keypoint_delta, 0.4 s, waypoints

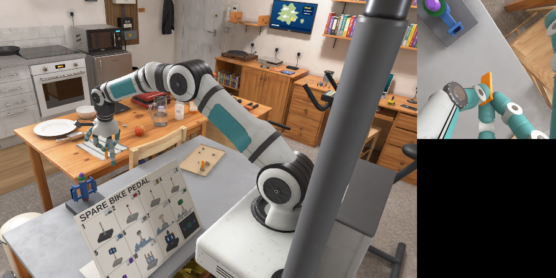R -377 613 1007, -13 98 17, 62 -5 78, 4, tips 0 -8 147, 89 -29 145, 7 9 148, -6 9 147, -89 -29 145. Base. Camera 1721, 3 47 88, 100 -7 0

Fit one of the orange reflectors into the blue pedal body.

R495501495504499504498499497t500507496i501499499m495495496r507492495l500500500 B504596500
